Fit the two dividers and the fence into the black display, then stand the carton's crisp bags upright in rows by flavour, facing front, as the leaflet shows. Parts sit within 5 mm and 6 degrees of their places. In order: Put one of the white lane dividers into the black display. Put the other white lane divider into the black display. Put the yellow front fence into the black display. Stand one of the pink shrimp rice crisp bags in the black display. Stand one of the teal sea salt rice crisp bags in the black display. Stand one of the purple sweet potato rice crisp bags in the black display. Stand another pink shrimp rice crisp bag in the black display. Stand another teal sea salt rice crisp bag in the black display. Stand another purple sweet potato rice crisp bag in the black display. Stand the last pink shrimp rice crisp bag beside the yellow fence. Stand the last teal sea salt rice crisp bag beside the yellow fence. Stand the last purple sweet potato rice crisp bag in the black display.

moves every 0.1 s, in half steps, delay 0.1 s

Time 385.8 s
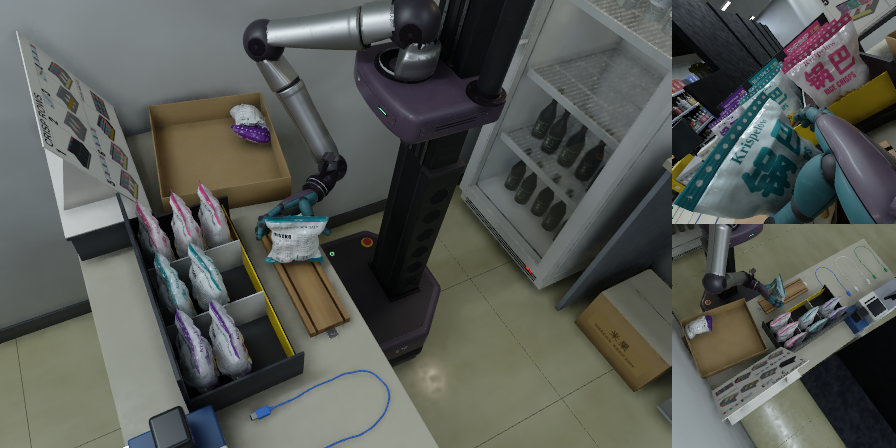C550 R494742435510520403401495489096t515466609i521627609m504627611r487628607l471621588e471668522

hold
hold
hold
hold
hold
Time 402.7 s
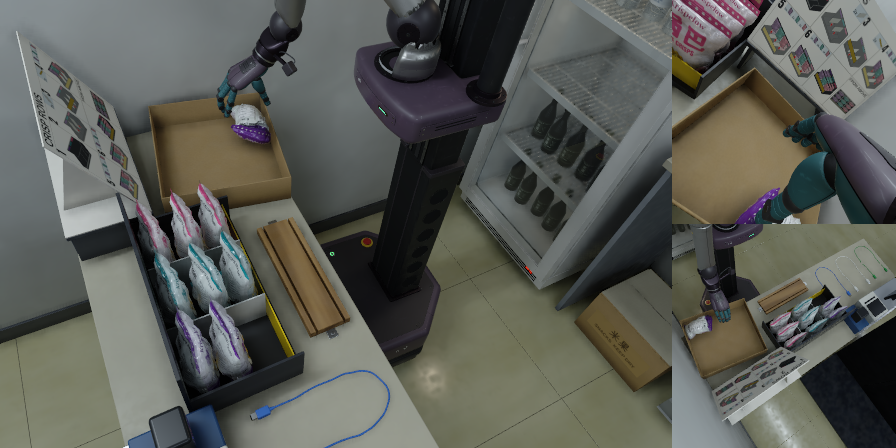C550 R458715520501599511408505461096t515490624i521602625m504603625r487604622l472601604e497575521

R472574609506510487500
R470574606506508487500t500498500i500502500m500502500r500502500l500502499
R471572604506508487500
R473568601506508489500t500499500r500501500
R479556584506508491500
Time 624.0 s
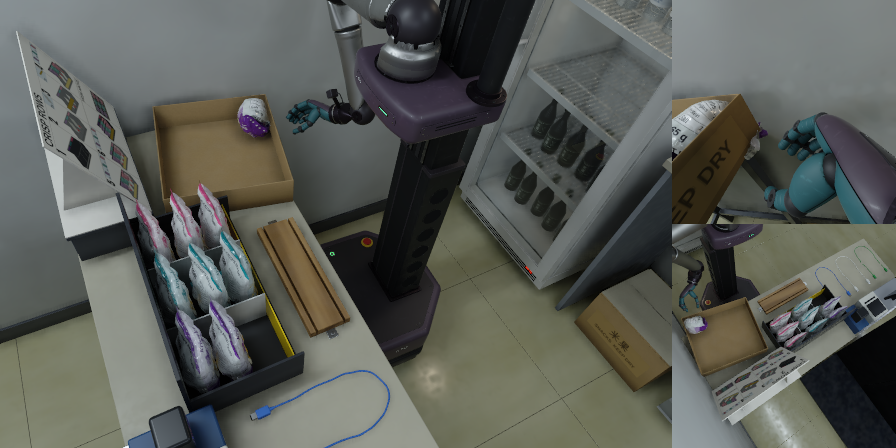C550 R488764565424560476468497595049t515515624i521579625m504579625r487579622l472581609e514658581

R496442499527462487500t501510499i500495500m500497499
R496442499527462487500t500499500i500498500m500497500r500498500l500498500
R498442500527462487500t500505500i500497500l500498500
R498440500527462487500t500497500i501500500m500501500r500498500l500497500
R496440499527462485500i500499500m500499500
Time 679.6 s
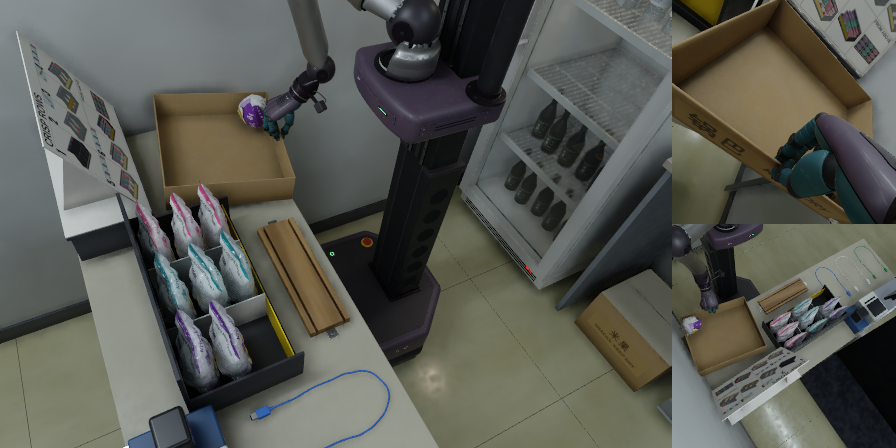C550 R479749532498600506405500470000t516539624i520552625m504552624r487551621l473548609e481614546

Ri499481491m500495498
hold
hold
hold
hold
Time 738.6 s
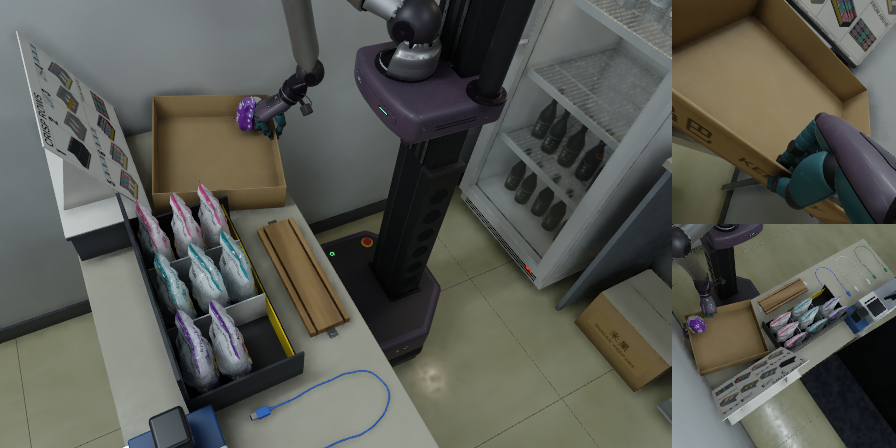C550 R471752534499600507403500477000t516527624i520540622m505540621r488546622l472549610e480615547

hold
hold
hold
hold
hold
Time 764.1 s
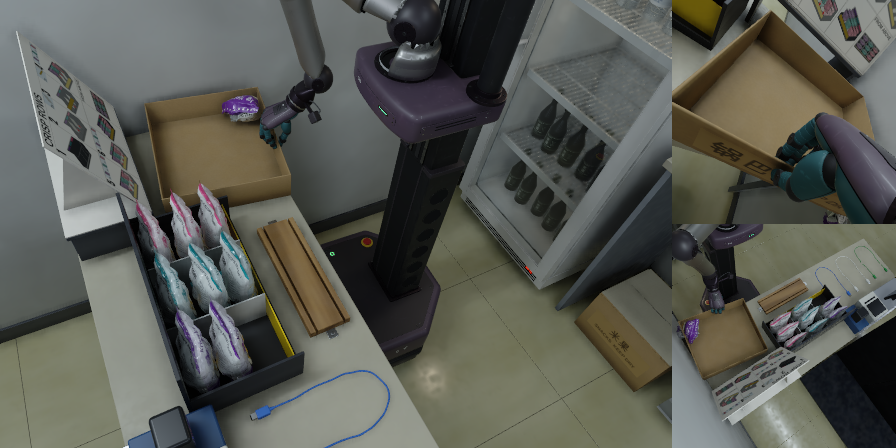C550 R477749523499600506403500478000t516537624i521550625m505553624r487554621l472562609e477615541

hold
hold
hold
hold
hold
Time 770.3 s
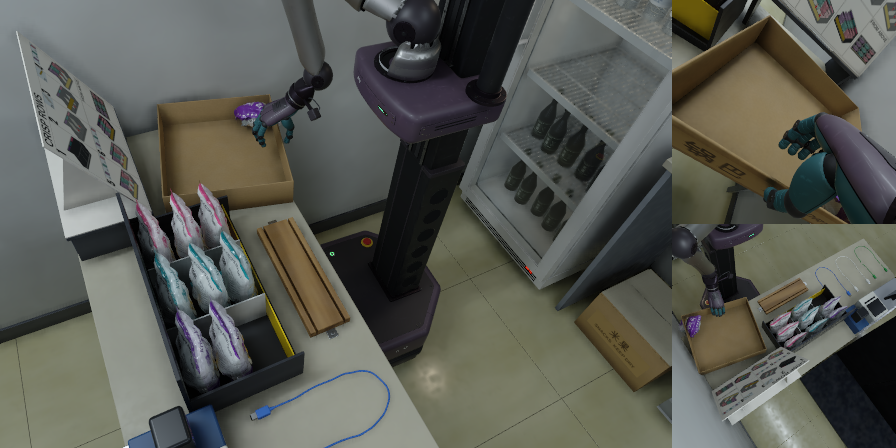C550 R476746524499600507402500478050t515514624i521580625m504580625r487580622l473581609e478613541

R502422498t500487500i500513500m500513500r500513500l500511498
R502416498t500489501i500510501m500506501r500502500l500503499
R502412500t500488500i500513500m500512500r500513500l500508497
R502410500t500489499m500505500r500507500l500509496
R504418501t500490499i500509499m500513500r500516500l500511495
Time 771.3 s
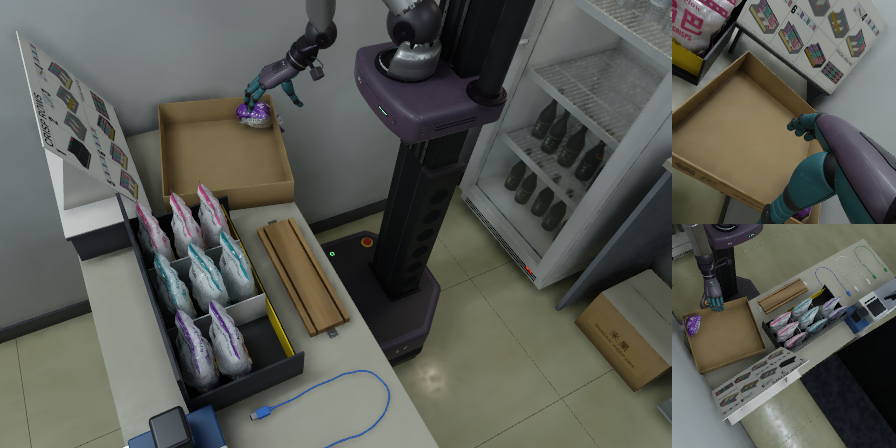C550 R477717524499600507402500478096t515479619i521613620m504614621r487614617l472609599e498578533

hold
Rt500500499
hold
hold
hold
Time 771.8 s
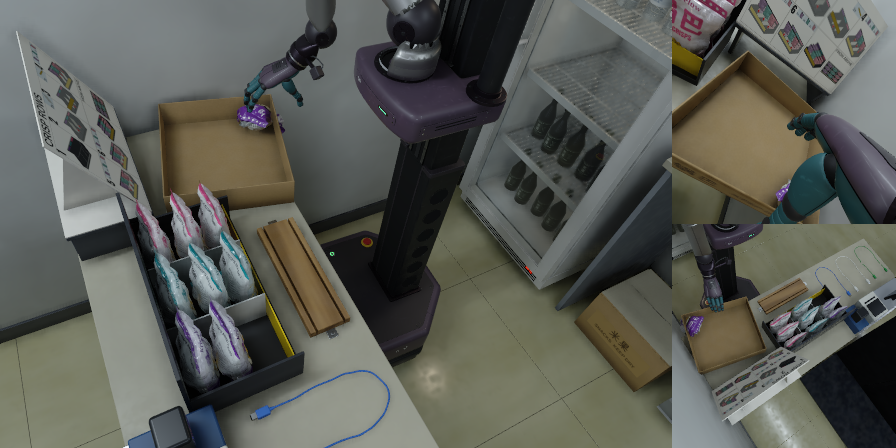C550 R477717524499600507402500478096t515480618i521614620m504614621r487615617l472611598e498578533

hold
hold
hold
hold
hold
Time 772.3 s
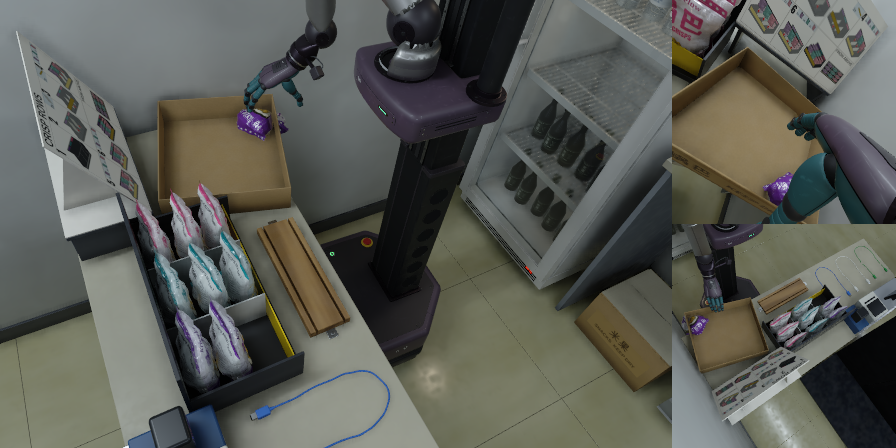C550 R477717524499600507402500478096t515480618i521614620m504614621r487615617l472611598e498578533

hold
hold
hold
hold
hold
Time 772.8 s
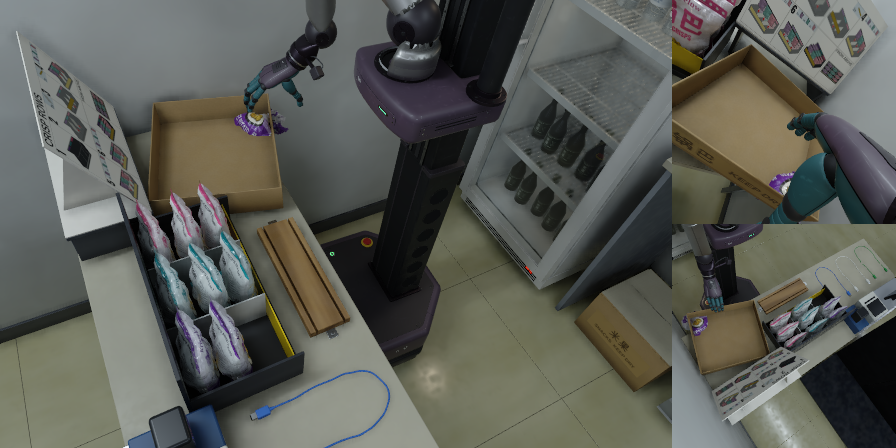C550 R477717524499600507402500478096t515480618i521614620m504614621r487615617l472611598e498578533

hold
hold
hold
hold
hold
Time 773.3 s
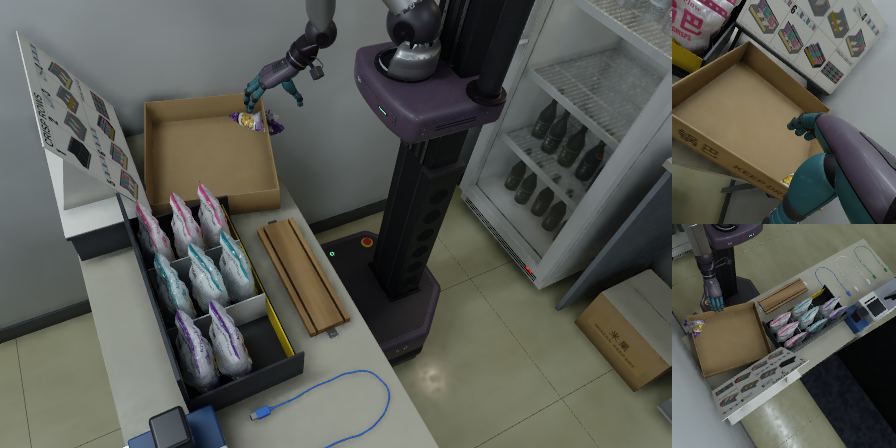C550 R477717524499600507402500478096t515480618i521614620m504614621r487615617l472611598e498578533

hold
hold
hold
hold
hold
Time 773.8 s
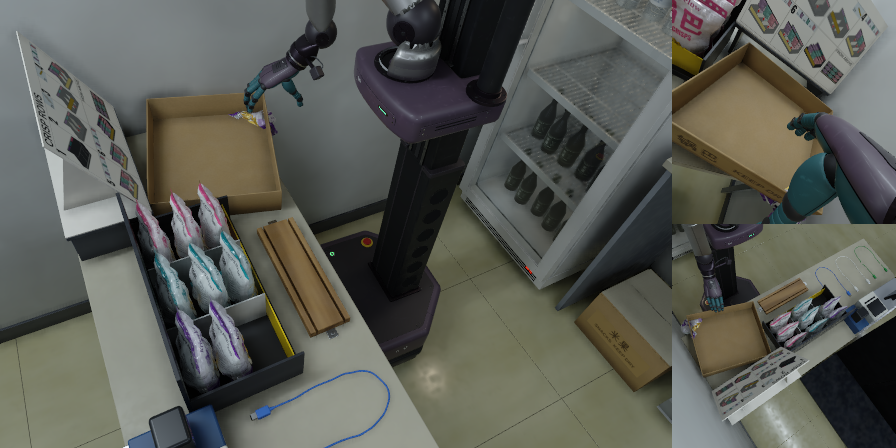C550 R477717524499600507402500478096t515480618i521614620m504614621r487615617l472611598e498578533

hold
hold
hold
hold
hold
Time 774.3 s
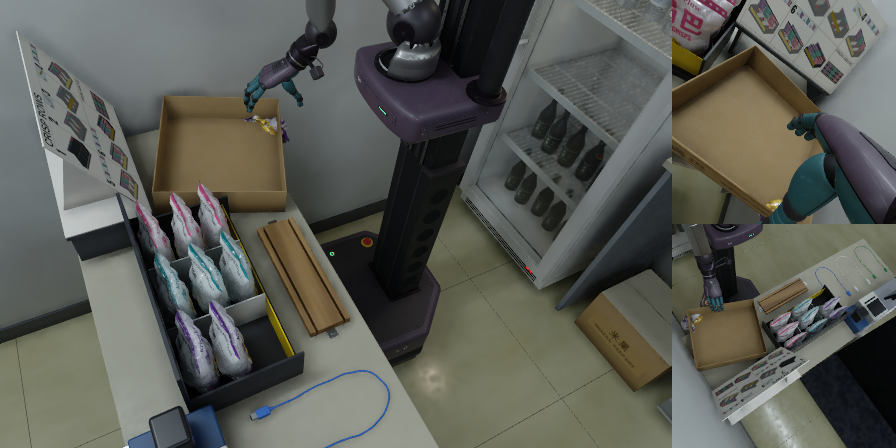C550 R477717524499600507402500478096t515480618i521614620m504614621r487615617l472611598e498578533

hold
hold
hold
hold
hold
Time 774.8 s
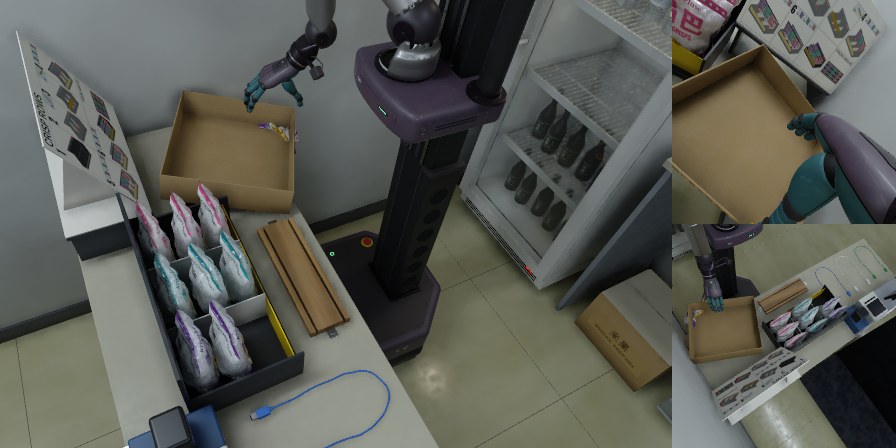C550 R477717524499600507402500478096t515480618i521614620m504614621r487615617l472611598e498578533

hold
hold
R516528513500504500500t500499500i500501499m500501500r500501500l499502499
R531558528500510500500t500499499m500501499r500501499
R553584542500512500500r500502499
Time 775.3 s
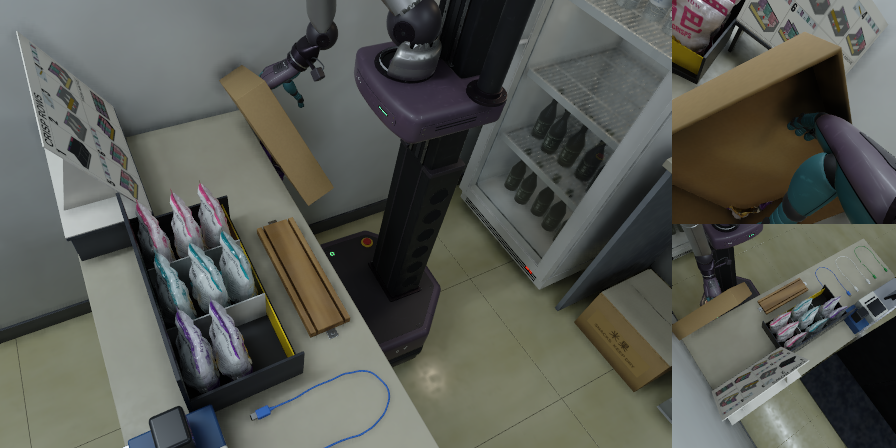C550 R478719525499600507402500479096t515479618i521614620m504615621r487615617l472612597e497579534

R570592549500512500500t500501501i500499501m500499501r500499500l500499500
R579594547l500499501e470634596
R576594538t500504502i500494503m500496503r500495503l500495503
R553594524t500505503m500496503l500496503
R527588509t500508503i500495502m500499500r500493504l500493505
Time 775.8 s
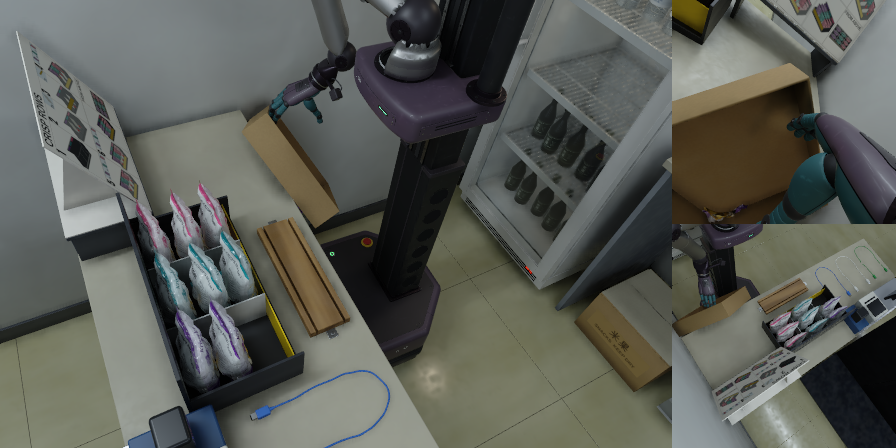C550 R491737534499600507401500485096t515480619i521613620m504612622r487613618l472611598e488605552

R500566498t500518505i500491503m500498500r500494503
R486538489t500522504i500490503m500495500r500495502l500496503
R478516488t501528503i500486503m500493501
R476504485t501525502i500486504m501491502r500497499l500497502
R474498487t501528498i500482502m501483501r500491499l501492504
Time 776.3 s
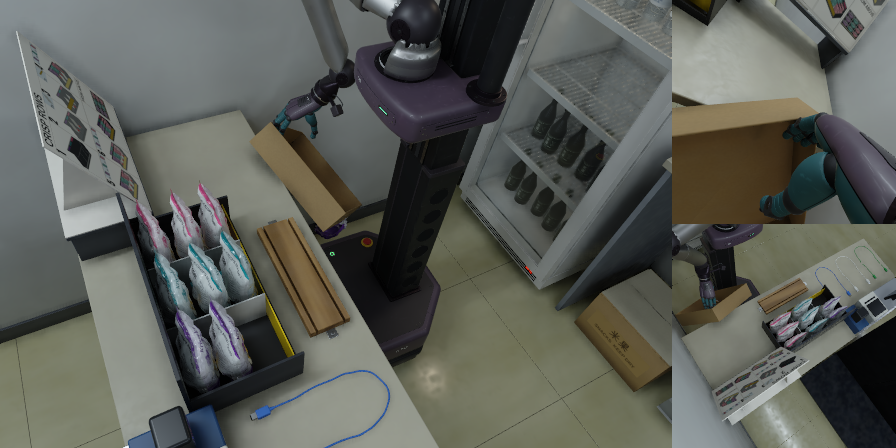C550 R492750534499600506401500486082t515504625i521598625m503604624r488604622l472604603e485621557

R472496487i500484500r499488499l501489505
R470498486500496500500t501514496i500486498m501489499r499491499l501499501
R468500486500494498500t501515493i500482495m501484498r499486500l501499500
R466502484500492498500t502519492i500479495m501480498r499481500
R463504481499490496500t501514494i500484496r499483500l502491503
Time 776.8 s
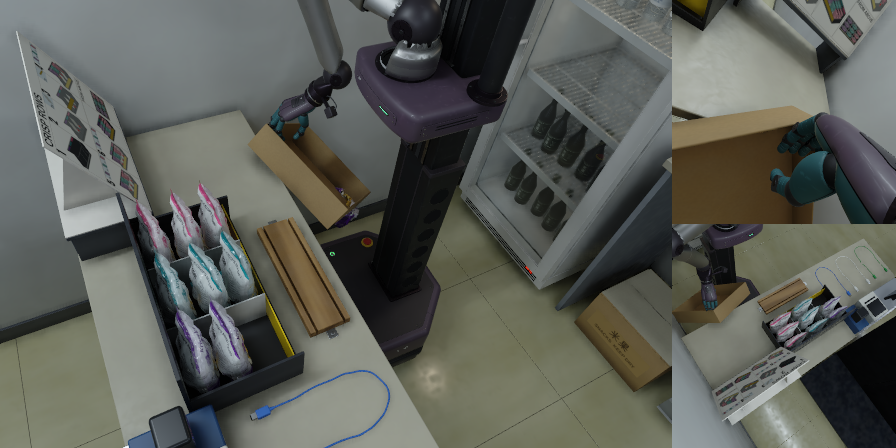C550 R487749532497600507401498485021t517538620i521569624m504579624r488583622l470594607e483619553

R463506481499488496500t501509497i500490498m500489499r500488500l502492502
R463508481497488493500t500505499i500494499m500492499r500491500l503494502
R465512479t500506498i500493498m500493499r500493500
R467512480t499500501i500496500m500497500r500494500l503501500
R469514480t499494504i500499501m500500502r500495500l502504499
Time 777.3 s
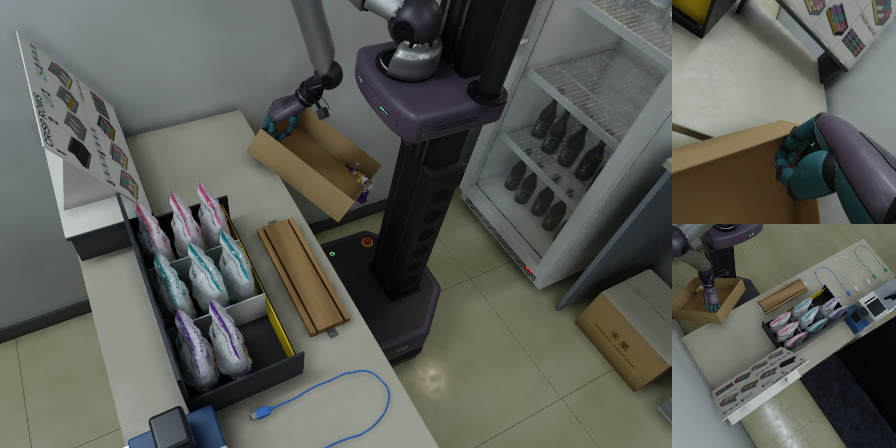C550 R480748529495599509402497480000t517549617i521558622m504561622r487564622l470581610e481616549

R471514482t498486506i500503502m500503502l502505499
R478514486t499487505m500502502r500496500l502506499
Rt500497501i500499500m500499500r500497500l502504499
Rt502515494i500491497m500494498
Rt503528487i499485494m500491497l502501500
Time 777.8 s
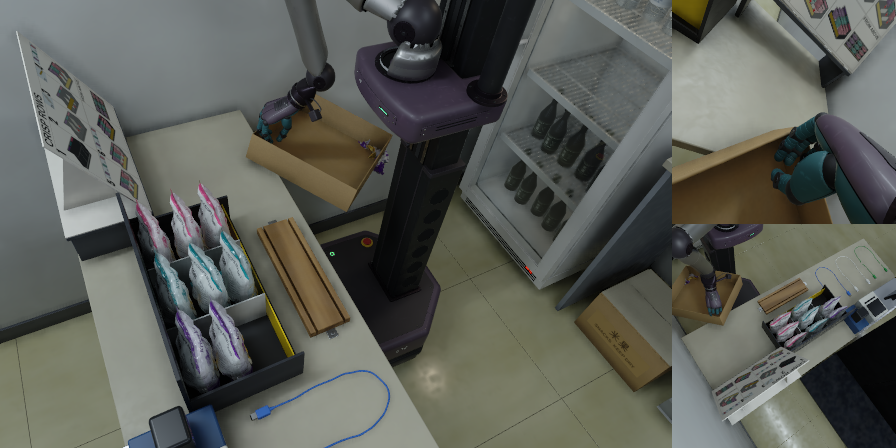C550 R476748527495599509402497480008t516537622i521559624m504562625r487558622l471583610e479615545

Ri499487495l501499500
Rt502514493i499490496r500499500
Rt502504498i500493498m500500501r500498500l501501500
Rt501496502i500497500m500502502l502500500
R501512496495498493500t500489504i501501501m500503502r500498500l502500500
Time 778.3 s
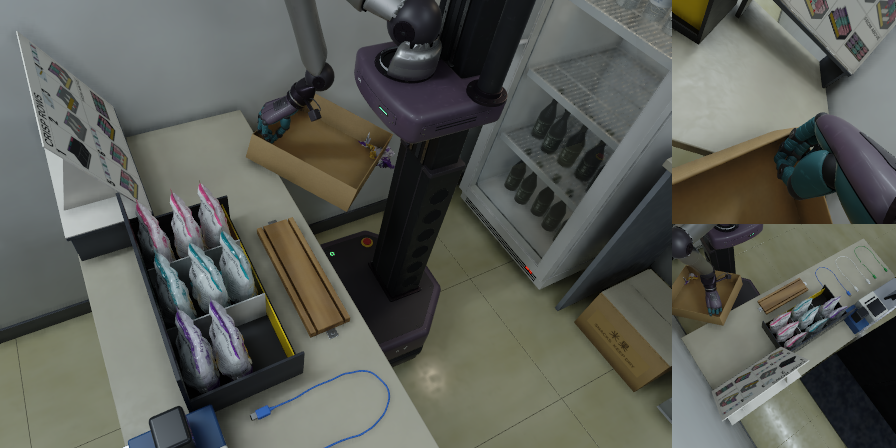C550 R476748527495600509402497479000t515548619i521556624m504556623r487556622l471581609e480615545

Rt499489504i500502502m500503502
Ri500502501m500502501r500499500
Rt501508497i500495498m500498499l502500500
Rt503523490i499487494m500494497r500499500l502499500
R499512494t504528486i499485493m500492496l502499500
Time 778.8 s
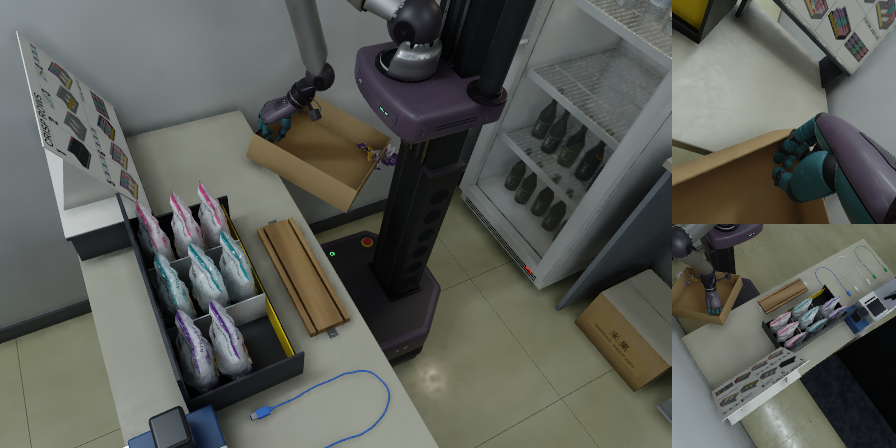C550 R476748528495599509402497479000t515542621i521555624m504558624r487555622l471578609e480615545

Rt503521489l502499500
Rt503510495i500492497m500499500l502499500
Rt502502499i500496499m500501501
Rt501494502i501501501m500502502r500499500
Rt500489503i501503501m500503501
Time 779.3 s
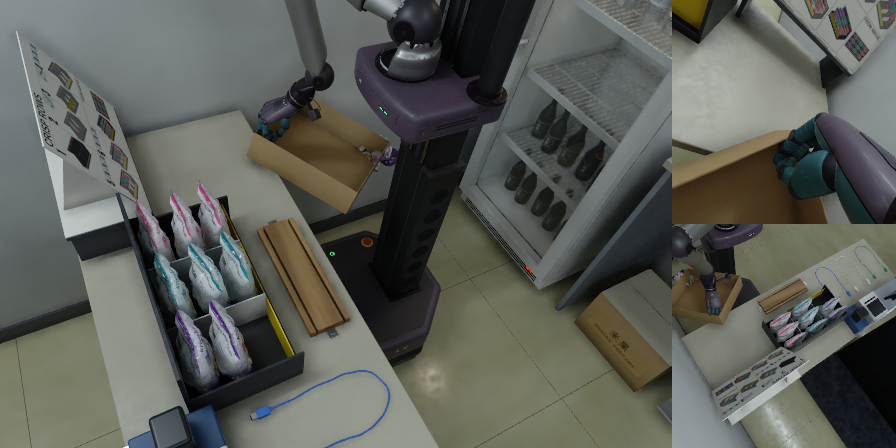C550 R476748528495599509402497479000t514547620i521554624m504555623r487554622l470575609e480615545

Ri501504501m500502501l502499500
Rl502499500
Rt502509497i500501500m500498499l502499500
Rt503523491i500494498m500495498l502498501
Rt504529486i499489495m500493496
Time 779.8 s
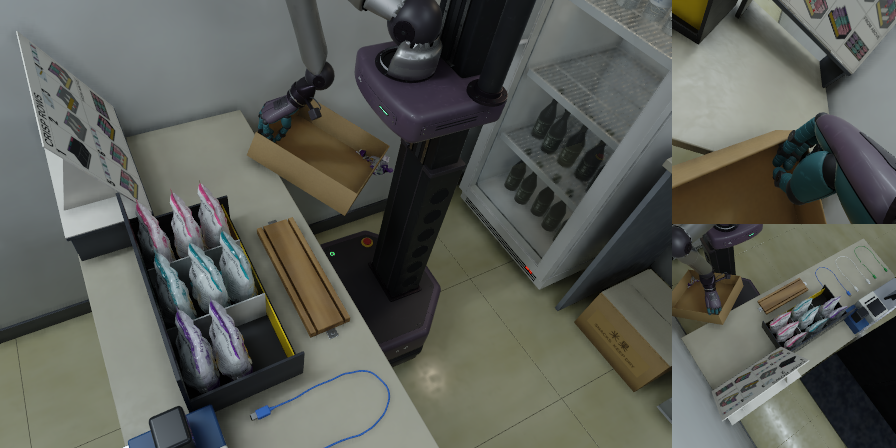C550 R476748528496600508402497479000t515541621i521551623m504556624r487553622l470573608e480615546

R499512492498498491500t503520490i499492496m500496498l502498501
R494510489501498484500t503509496i500497498m500499500
R486510485504498478500t502500500i500501500m500502501
R481512482507500473500t501492502i501506502m500503502r500499500
R481512482507500471500t501492502
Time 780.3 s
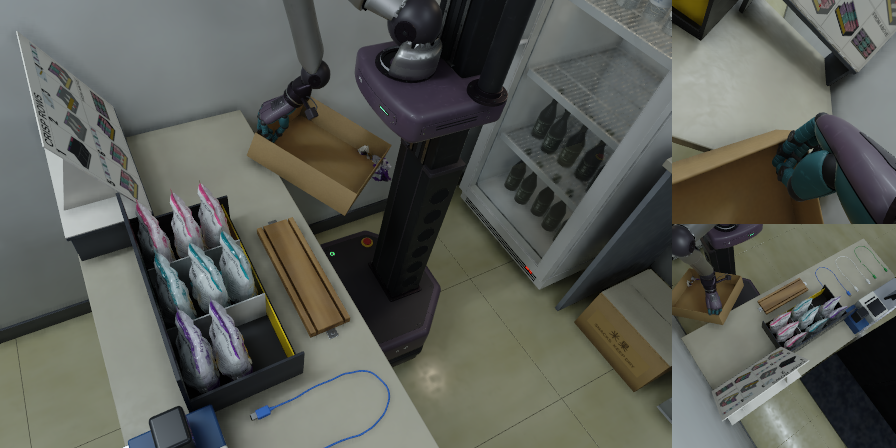C550 R475748528500599510402502478000t513545620i521551623m504554623r487553622l471571609e479612542

R481512482507500471500
R483514483507500471500t501499501
R483514483510500469500t502514495i500499499m500499499l502499500
R483516483510500469500t504526488i500492496m501496497
R483516483507502471500t504527486i499491495m501495497l502498500
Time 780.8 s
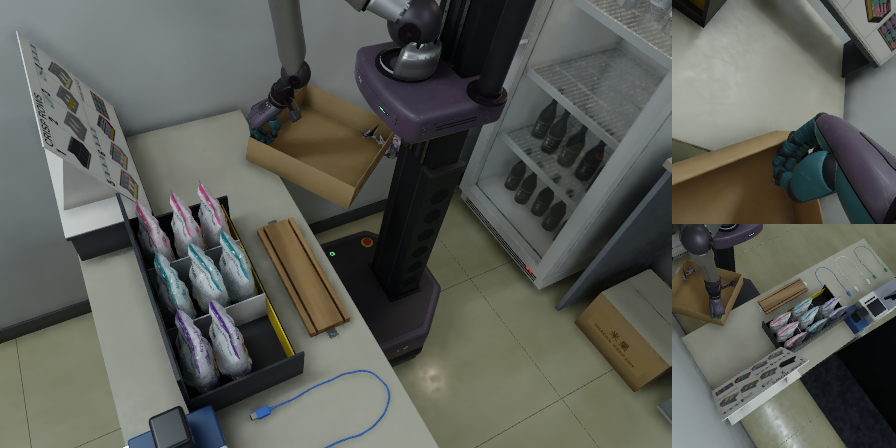C550 R471748526518596520405522480000t514542621i521550623m504553623r487552622l471570609e475606527

R480514478505502474500t503516493i500496498m500499499l502499500
R480512474t502505498i499500500m500501501
R478510474500500488500t502496501i500504502m499503501l501500501
R473510471t501492502i501507503m500504502
R469510472l502501501
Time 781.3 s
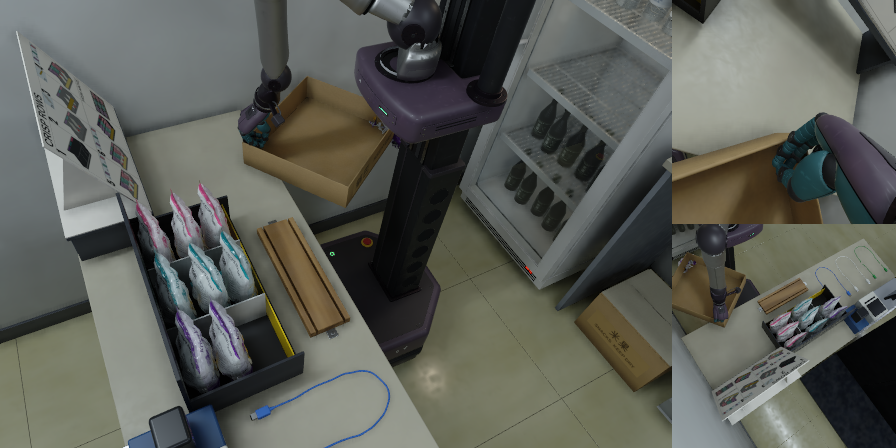C550 R467749522528593523407533481000t513543621i521551624m504553623r488550621l471568609e474604515

R467508472m500504502l502501500
R467508472t501506498i500500499m500501500l502500500
R471508472t503520492i499492496m500495498l502500500
R469508472t505529486i499488494m500493497
R469508472t504520490i499493496m500496498l502500500
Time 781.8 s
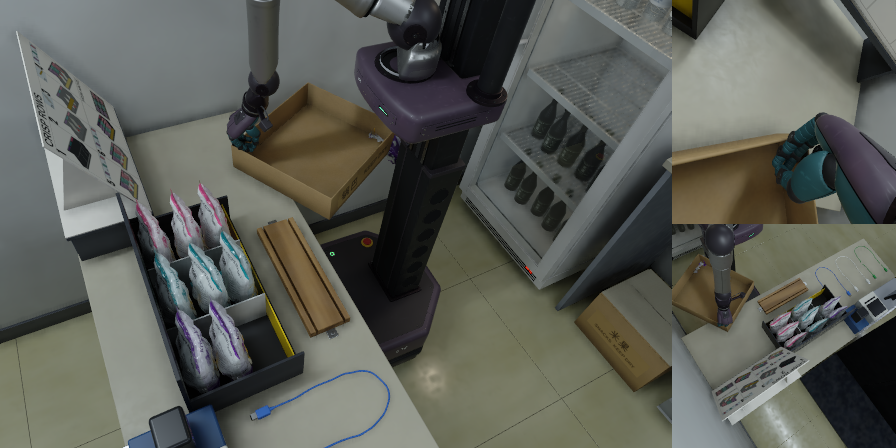C550 R460749518529593524408533482000t513544620i521550623m504553623r488548620l470565609e473604509

R467508472t503510496i500497499m500499500
R469508472t502500500i500502501m500502501
R469508472t501491503i501507503m500503502l502501500
R471506472m500503501r499503501
R471506472
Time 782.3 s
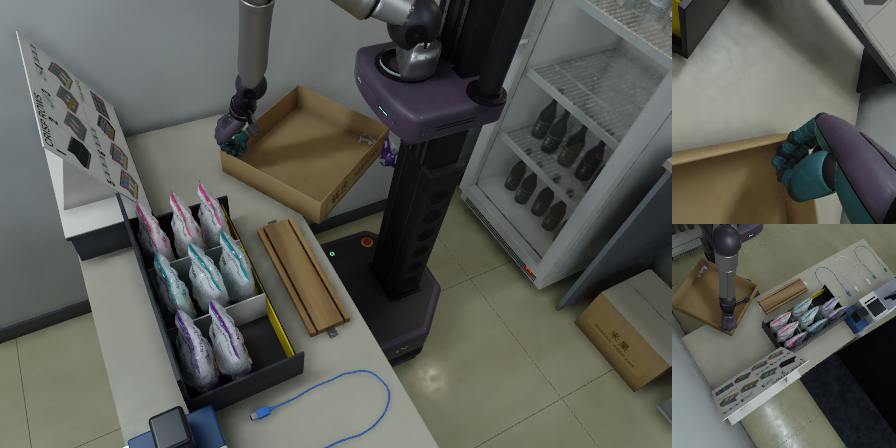C550 R453749513529593524408533481000t513542621i522552624m504554625r488548620l470565609e473604504

R472506473t501506498i500500499m500499499
R476506475t503520492i499493496m500495498l502500501
R483506481t505529486i499488494m500493497l503499500
Rt504521490i499493497m500496498
Rt503510495i499498499m500499499l502500500
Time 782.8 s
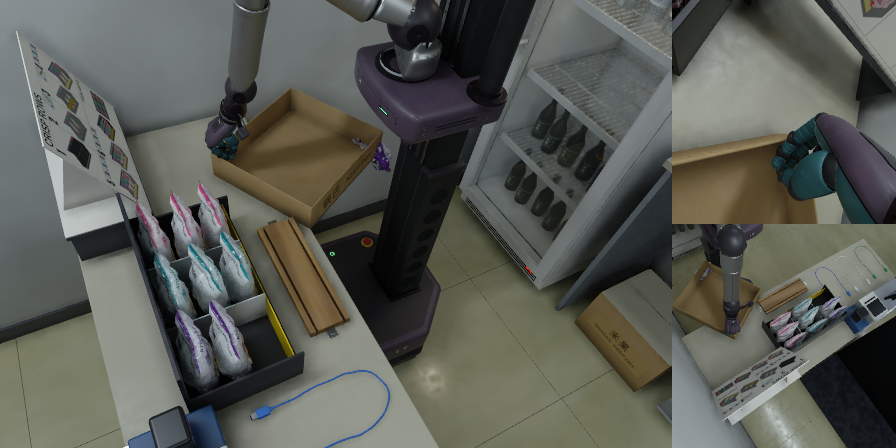C550 R447749509529593523408533481000t513547620i523548623m504552624r488547619l470565609e472605499

Rt502500499i499504501m500501500l502501501
Rt501492503i500507503m500503502
Rt501492503i501506503
Rm500502501l503500500
Ri501504501
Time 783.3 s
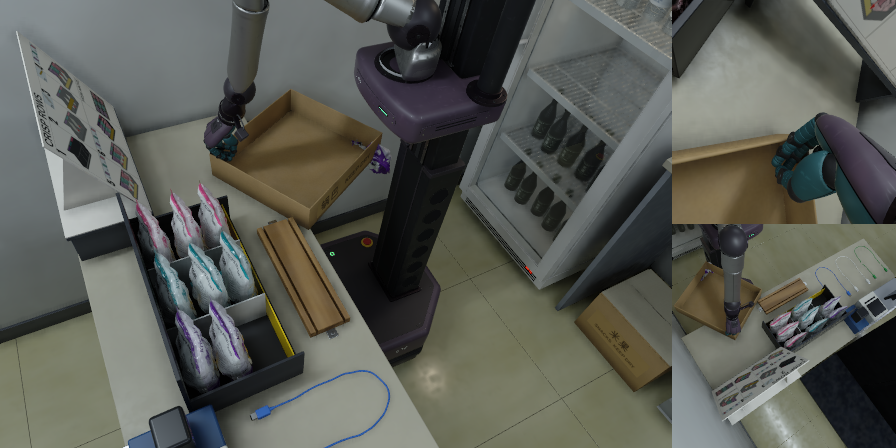C550 R447749509529593524408533481000t513541622i522552625m504555625r488548620l470564609e472605498

Rt502511496i500497498m500498499l503500500
Rt504524489i499490495m501495497l503499500
Rt505529485i499488494m501493496
Rt504518492i499493497m501496498
Rt502506497i499499499m500498499l502500500
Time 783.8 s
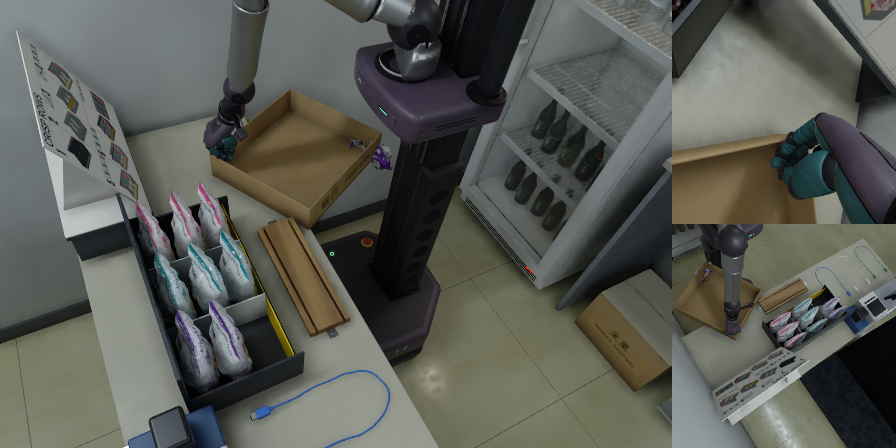C550 R447749509529593524408533481000t513549619i523548623m504553624r488547620l470564609e472605498

Rt501496501i499505502m499500500
Rt500490503i500507503m499501501l503501500
hold
R501506496
R492506490497496495500t501498501
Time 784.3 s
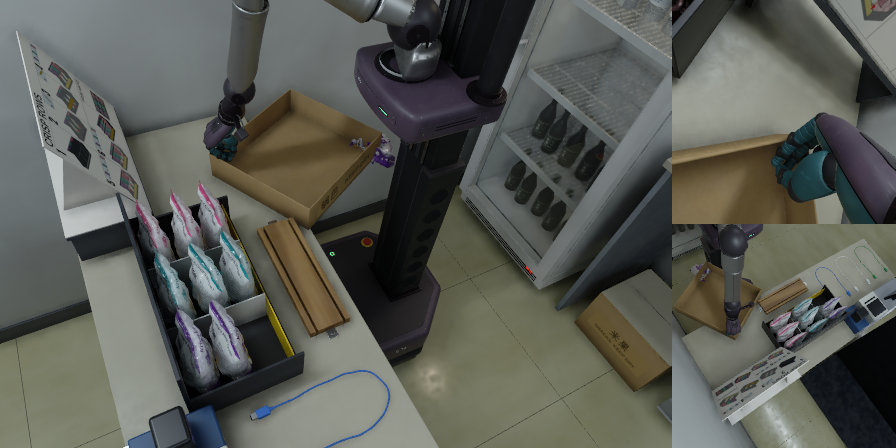C550 R447749508529593524408533481000t513541621i522551625m504554625r488548620l469564609e472605498

R481506482497492495500t502514495i500496498m501497498
R470506474496490497500t504526488i499490495m501494497l503500500
R467506472498488498500t505527486i499488494m501494497
R467506470498488498500t504516492i499494497m500497498
R469506470499486496500t502505497i499502500m500499499
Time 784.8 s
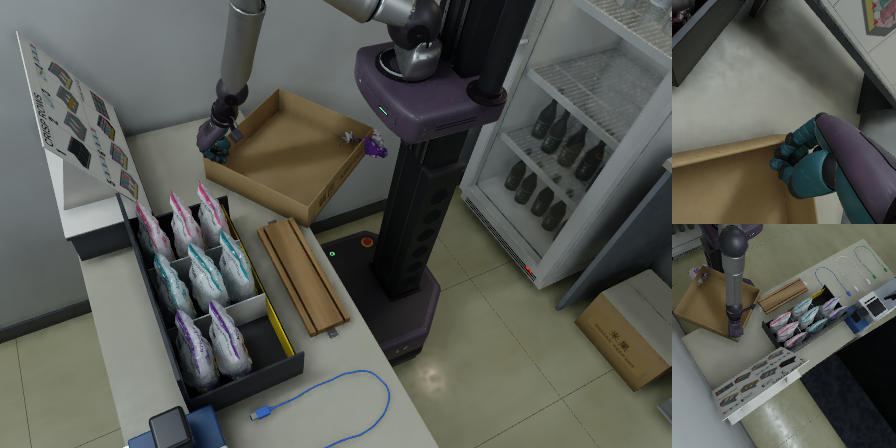C550 R442749505527593525409533475000t514549619i524545622m504553624r488546619l470564608e472606498

R467506470499486496500t500495502i498508503m500501500l503501501
R469506472499486496500t500491503i500509504m500502501
R469506472499488496500
R469506470497488495500t501492502l504500500
R469506470497488495500i501506502
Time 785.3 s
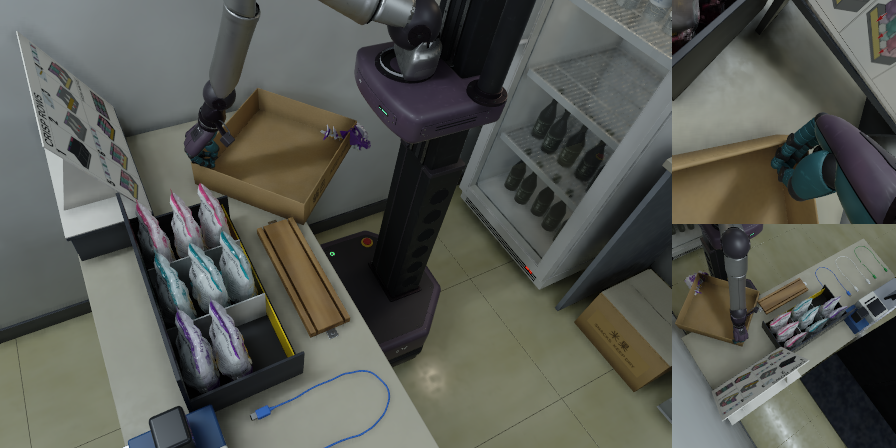C550 R435749501525593529412534466000t512545620i522549624m504553625r488547620l469564609e472607496

R471506468497488495500
R472506466498488498500t501500500i501505501
R474506467499486496500t502514495i501498499m500498499
R474506465499486496500t504525488i500492495m500494497l504499500
R474506465499486496500t504527486i500491495m500494497
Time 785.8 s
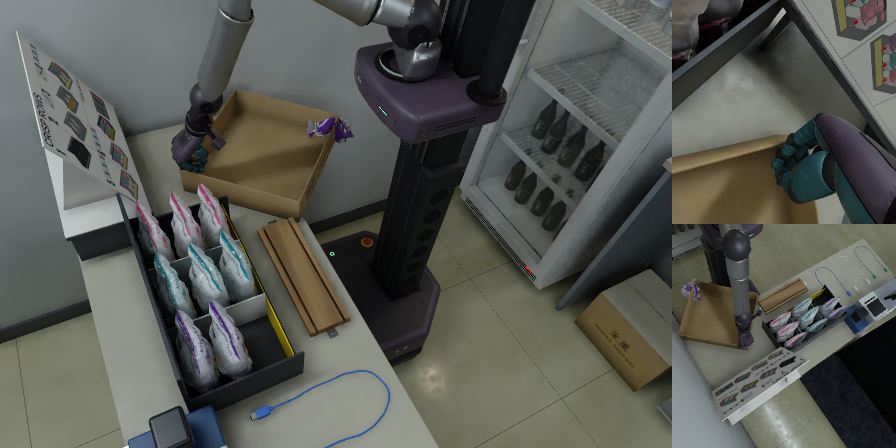C550 R428749496522593530415534459000t513541621i522548624m504553624r488547620l469564609e471609496

R476508463499486496500t503516492i500497498m500497498
R481508462499486496500t502504498i500505503m500499500
R485508461499486496500t500495502i500510505m500501501l504500500
R488508457499484496500t499491503i501511505m500502501
R491506458499484496500
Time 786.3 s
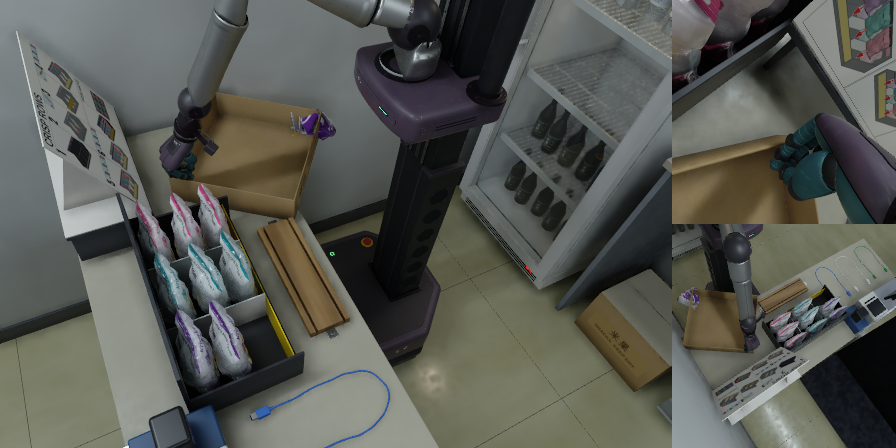C550 R422749488518593533421533449000t513547619i523547624m504553625r488547620l468563609e470612495

R495506460499486496500t500493502
R499506471
Rt502506498i500501499m500499499
Rt504520492i499494496m500496498
Rt505529485i499490493m500493496l504499500
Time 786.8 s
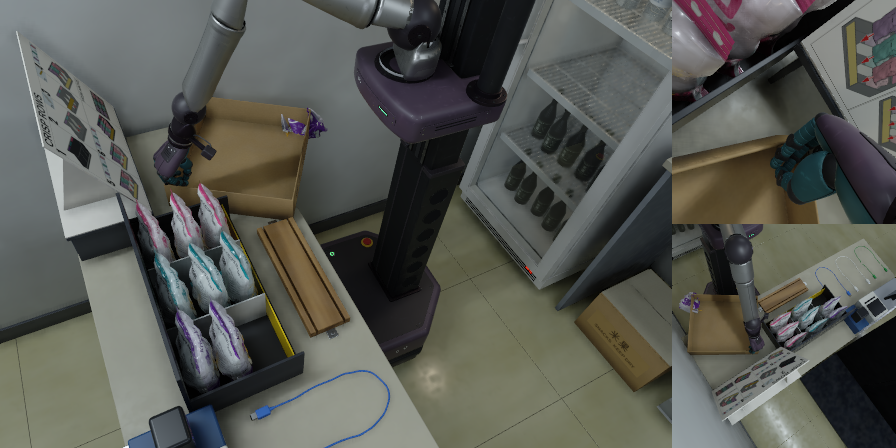C550 R420749483516593534425533443000t512542621i522548624m504553624r488548620l468563609e470613494

Rt504521490i500494497m500495498
Rt503509496i500502501m500498499l504500500
Rt501499501i500509505m501500500
Rt500491503i500512505m501502500
Rt500491503i501510504
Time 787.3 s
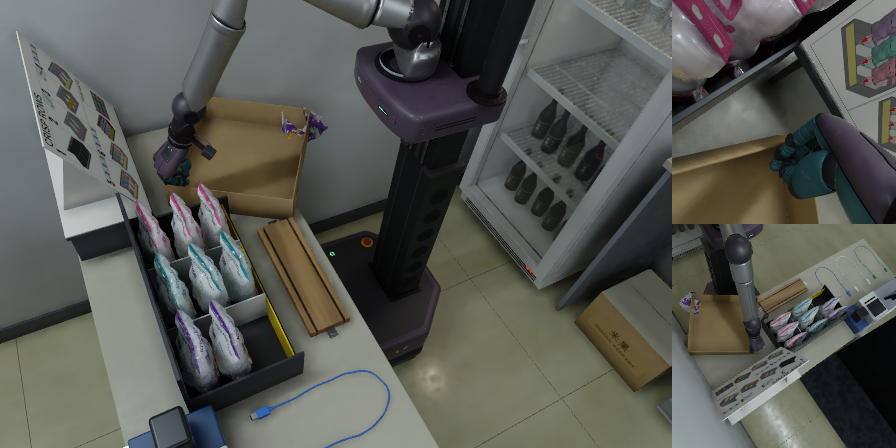C550 R420749483515593533425533443000t513549619i523546623m504553625r488548620l468563609e470613494

Rt500492502m500501500
Ri502508503m500502501
Rt500493502l504501500
hold
hold
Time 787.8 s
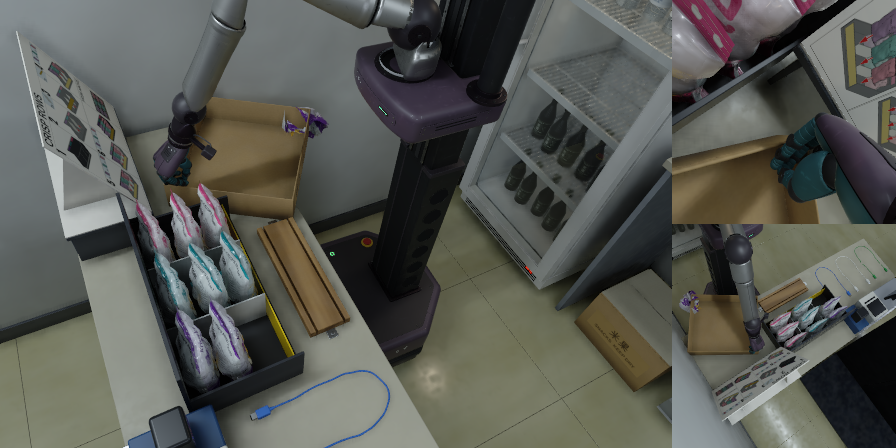C550 R420749483515593533425533443000t512544620i522548624m504554625r488548620l468564609e470613494

Rt501499500i502506502m500501500
Rt502513494i501499499m500497498l504500500
R505508493t504524488i501493496m500494497l504499500
R507508485494500497500t504526486i500491495m500493496l504499500
R506508477490500500500t503515493i500499499m500496498l504500500
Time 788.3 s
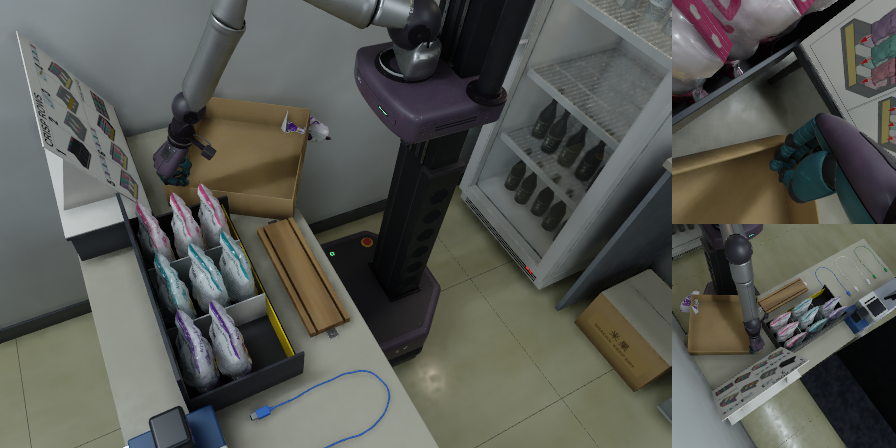C550 R420749483515593533425533443000t512546619i523545623m504552624r488547620l468563609e470613494

R505506470485500503500t501504498i501506503m500498499
R506506469485500503500t500495502i501510505m501500500
R508506469483500503500t499490503i501512505m501501500l505501501
R508506467483500503500
R510506469483500503500
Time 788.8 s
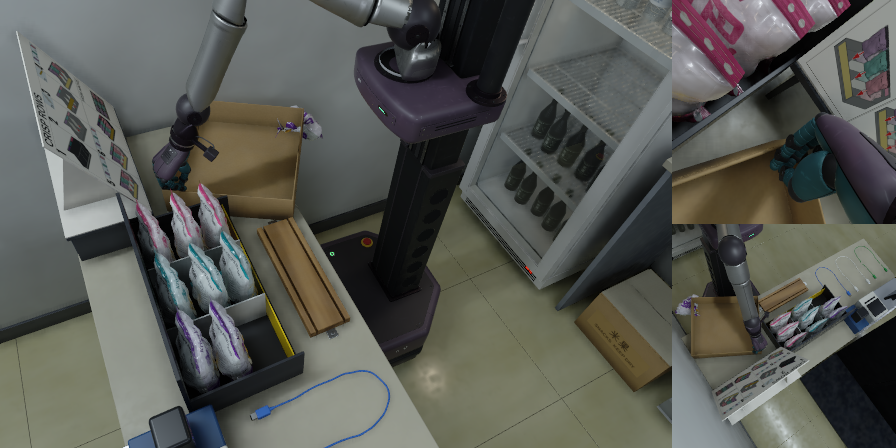C550 R419749478510597524424523440000t512546619i523546624m504554625r488548620l467563609e469613500

R510506467483500503500i502508503m500499500l505500500
R510506467483500503500t502504499i502504502m500498500
R508506467481500503500t503518493i501497499m500494498l505499500
R510506467481500503500t505528486i500490494m500492496l505498500
R509506471484500501500
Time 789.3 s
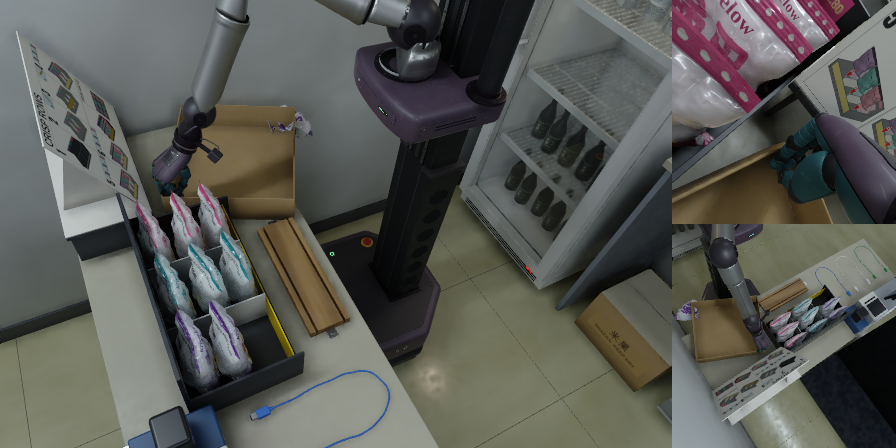C550 R419749472504599513423511438000t512546619i523546624m504553625r488548620l468563609e468615507

R510506477488500500500t503513494i499500499m501494497l504499500
Rt500502499i501507503m501496498
Rt499493502i502511505m501499499l505500500
Rt498488504i502512506m500501500r500502501
hold
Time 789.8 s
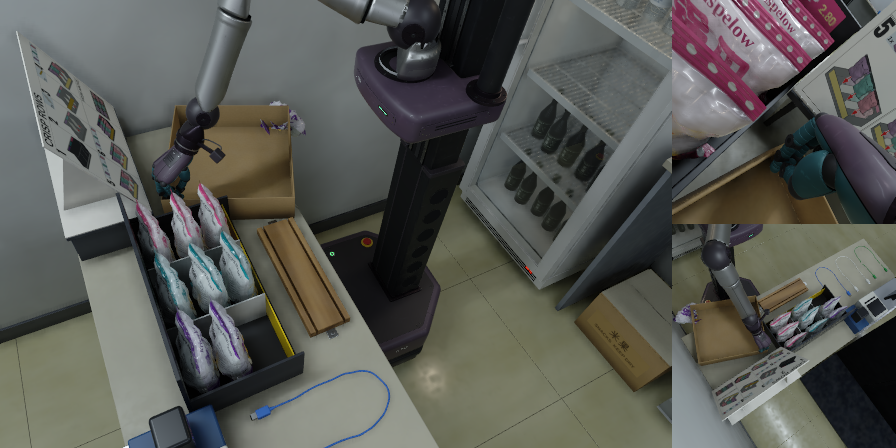C550 R419749470501600507422506437000t513550617i522543622m504554625r487549620l468564609e468618513

Rt498490503i503510504l504500500
R510508492
Rt500499500m500499500
Rt502514495i500498498m500496498
Rt505526489i499491495m501493497l504499500
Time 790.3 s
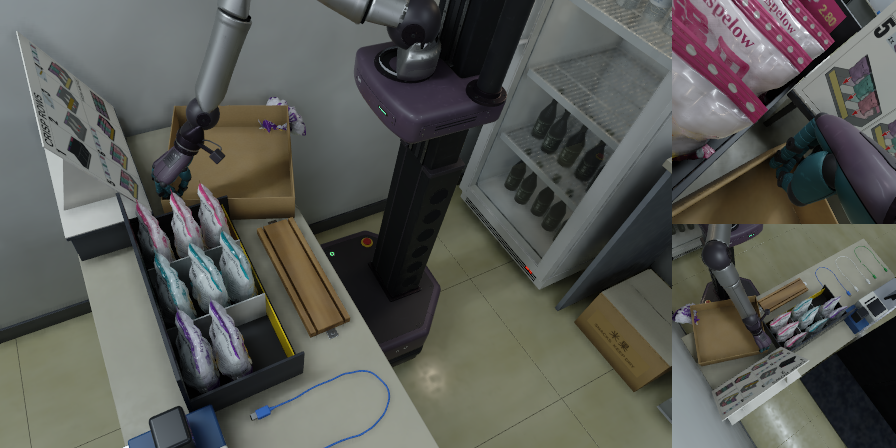C550 R419749469501600507422505437000t511541620i524549625m504554625r488549621l468564609e468618513

Rt505527487i499490494m501492496
Rt504516492i499496497m501494497
Rt502507497i500503500m500495498
Rt501500500i500507502m500497499l505500500
Rt500492503i501512505m499499500l505500500
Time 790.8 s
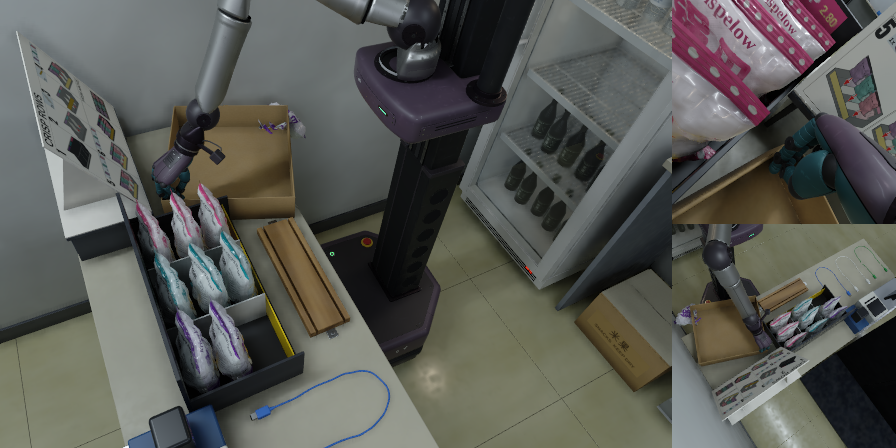C550 R419749469501600507422505437000t512550618i522541621m504555625r488549621l468564609e468618513

Ri502511505l505500500
R509504494
R507484493t500495502
R508458501i504509503l503501501
R512436514499502496500t500495502i503511503r500503501l503499500
